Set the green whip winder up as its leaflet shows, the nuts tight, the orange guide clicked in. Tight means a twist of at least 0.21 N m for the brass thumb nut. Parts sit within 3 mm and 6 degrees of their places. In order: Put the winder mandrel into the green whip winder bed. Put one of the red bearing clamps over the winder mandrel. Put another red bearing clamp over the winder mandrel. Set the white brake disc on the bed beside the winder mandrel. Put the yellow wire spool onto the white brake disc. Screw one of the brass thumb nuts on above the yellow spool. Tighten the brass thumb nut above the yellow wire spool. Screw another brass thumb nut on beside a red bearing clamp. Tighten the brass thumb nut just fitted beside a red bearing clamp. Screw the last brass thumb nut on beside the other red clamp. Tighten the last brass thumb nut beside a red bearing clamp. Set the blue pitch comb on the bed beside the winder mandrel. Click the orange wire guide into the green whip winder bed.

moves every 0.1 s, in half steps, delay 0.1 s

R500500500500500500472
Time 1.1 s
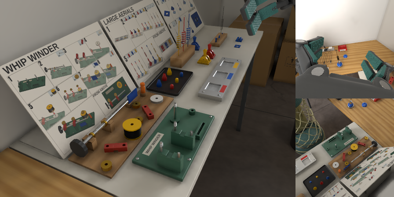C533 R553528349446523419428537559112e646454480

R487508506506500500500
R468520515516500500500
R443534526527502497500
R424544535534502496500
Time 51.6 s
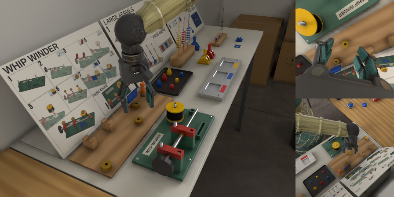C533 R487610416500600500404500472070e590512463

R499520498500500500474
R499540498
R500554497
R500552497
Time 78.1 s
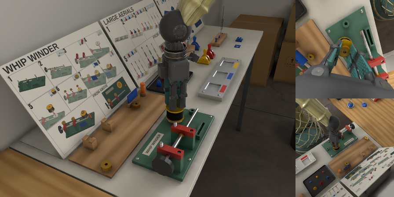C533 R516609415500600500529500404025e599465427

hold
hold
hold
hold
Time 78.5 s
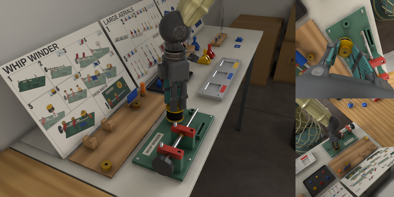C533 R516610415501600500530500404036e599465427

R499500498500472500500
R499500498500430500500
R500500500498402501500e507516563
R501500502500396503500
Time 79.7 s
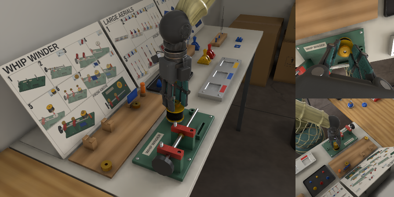C533 R516609415500600500574500567036e603482462

R500500500501394502500
R500500500501394502500
R502500499500396500500e504534534
R502500499500396500500
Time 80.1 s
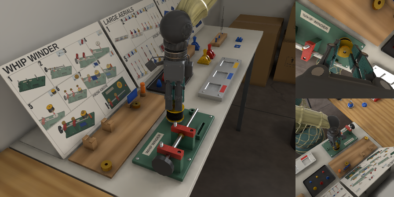C533 R517609415500600500505500600036e604490471

R500500497500394500500
R500500500500394500500
R500500500500396500500
R500500500501396502500
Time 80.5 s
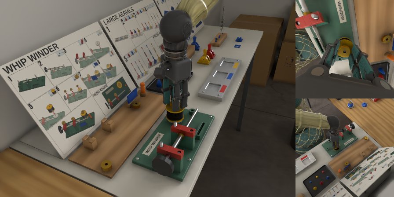C533 R517609415500600500433500574036e605498477

R500500500501396502500
R502500499500394500500
R500502500500394500500
R500500500500396500500
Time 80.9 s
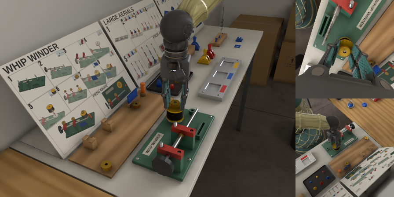C533 R517609415500600500400500505036e605505481

R500500497500396500500
R500500497501394502500
R500502500501394502500
R500498500500396500500
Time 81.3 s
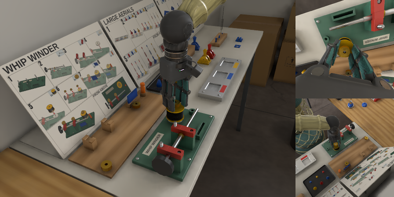C533 R517609414500600500426500433036e606510484

R501500502500396500500
R500500500501394502500
R500500500501394502500
R500500497502394499500
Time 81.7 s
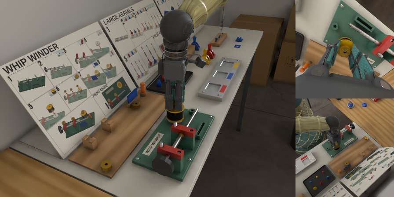C533 R517609415500600500495500400036e607515486

R500500497502422499500
R500500500500464500500
hold
R500500500
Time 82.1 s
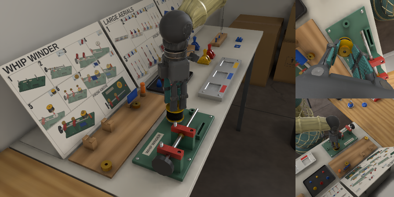C533 R517610415501600500530500405036e606517487

R499500498501502502463
hold
R500498500500500500500
R500498500
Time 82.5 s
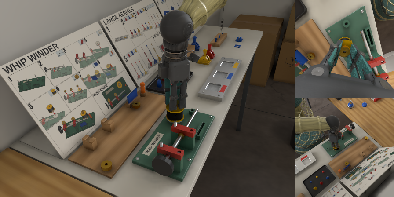C533 R517610415500600500530500405025e606517487

hold
R500498500500528500500
R500498500500570500500
R500498500500596500500
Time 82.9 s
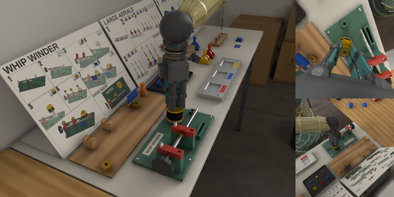C533 R517610415500600500506500400025e606515486

R500498500500602500500
R500498500499604498500
R500498500497604500500
R500498500498604501500
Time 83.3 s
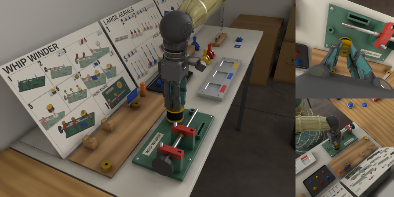C533 R517610415500600500435500424025e606511485

R500498500500604500500
R500498500500606500500e498472486
R500498500500604500500
R500498500500604500500
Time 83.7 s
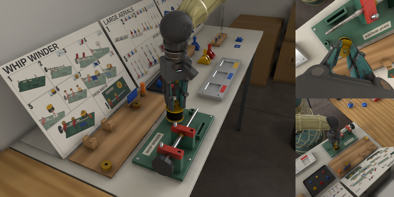C533 R517610415500600500400500491025e605506482

R500498500498606501500
R500500500498606501500e498464480
R500500500500606500500
R499500498499608498500
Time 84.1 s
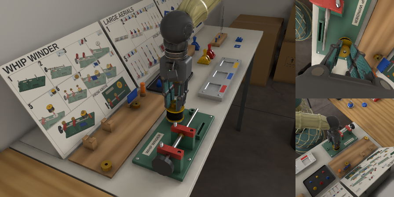C533 R517610415500600500423500564025e605499478

R499500498499610498500
R500500500500610500500
R500500500500610500500
R500500500499610498500
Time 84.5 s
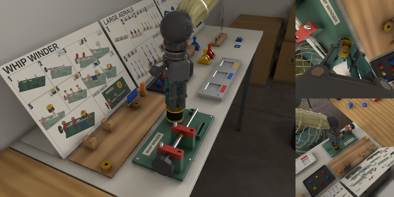C533 R517610415500600500494500600025e604492472

R500500500499610498500e495460461
R499500498500608500500
R499500498500608500500
R499500498500610500500
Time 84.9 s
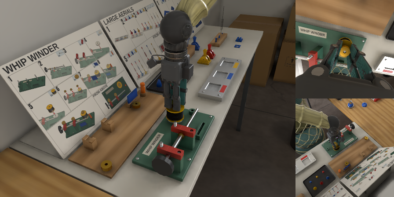C533 R517610415500600500569500573025e603483464

R500500500500610500500
R500500500499610498500e492458443
R500500500499608498500
R499500498502608499500
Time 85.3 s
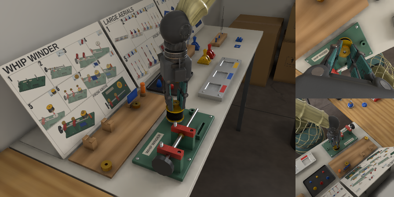C533 R517610415500600499600500500025e601475452

R499500498502610499500
R500500500502610499500
R500502500500610497500
R500502500500604497500
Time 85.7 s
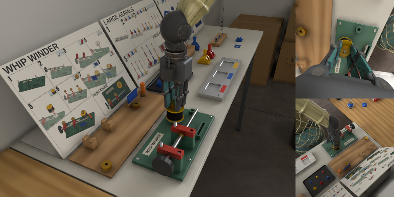C533 R517610415500600500569500427025e600468438

R500502500502566499500
R500500500500528500500
hold
hold
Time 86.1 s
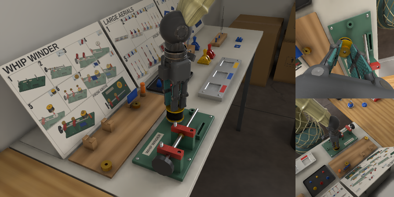C533 R516610415500600500546500411026e599466433

R500500500500504500511
hold
hold
hold
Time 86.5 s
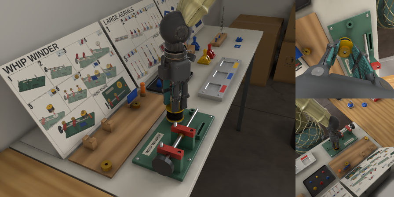C533 R516610415500600500545500411037e599466433

hold
hold
R499474498500498500507
R495450494500490500500e519476497
R477454477500456500500
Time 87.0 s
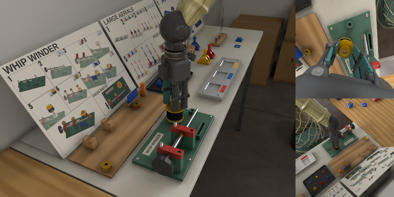C533 R516606415500600500546500411044e601463433

R459478459500420500500
R445498450500398500500
R442506447500392500500
R444506445501392502500
